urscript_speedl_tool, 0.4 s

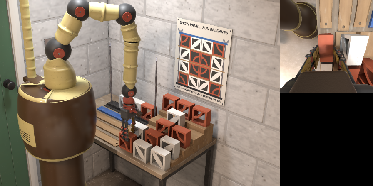R -49 1148 1940, 0 100 0, 66 0 75, 48. Base. Camera 1255, 0 41 91, 100 -1 0

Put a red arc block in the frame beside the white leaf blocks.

speedl(in_tool([0.144, 0.029, -0.104, 0.00, -0.01, 0.06]), a=5)
rq_move(182)
set_base([0.000, 0.000, 0.000])
